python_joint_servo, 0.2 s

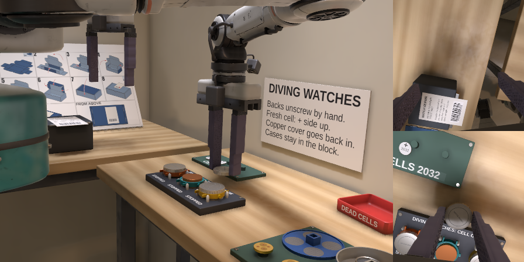R joints 95 36 -103 97 -87 80 -111, 475 -167 43, -1 -1 -100, -17 -98 1, 44. L joints 102 39 -90 82 98 -98 43, 526 234 180, 0 0 -100, 0 -100 0, 128. Torso joints 335. Base. Camera -191 -619 277, 77 61 -20, 62 -78 3
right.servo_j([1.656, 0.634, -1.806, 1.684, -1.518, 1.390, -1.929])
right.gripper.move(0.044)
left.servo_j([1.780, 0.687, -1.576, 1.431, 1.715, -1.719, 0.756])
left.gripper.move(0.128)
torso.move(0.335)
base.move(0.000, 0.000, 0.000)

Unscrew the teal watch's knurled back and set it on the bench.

right.servo_j([1.622, 0.633, -1.821, 1.670, -1.555, 1.351, -1.795])
right.gripper.move(0.034)
